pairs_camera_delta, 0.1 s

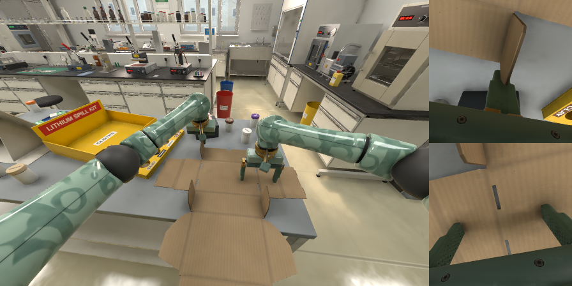R 164 131 537, 0 82 57, -100 -5 6, 110. L -51 -9 655, 3 59 81, -100 -6 8, 0. Base. Head 6 39. Camera 1304, 0 -78 -63

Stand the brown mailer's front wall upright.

R: position x=+0 y=+11 z=+8 rotation rx=-0.7 ry=+0.5 rz=-0.6 grip=+1 | L: position x=-1 y=-5 z=-11 rotation rx=-0.9 ry=+0.1 rz=+0.0 | base forward=+0 left=+0 turn_left=+0.0 | head pan=-0.2 tilt=+0.0
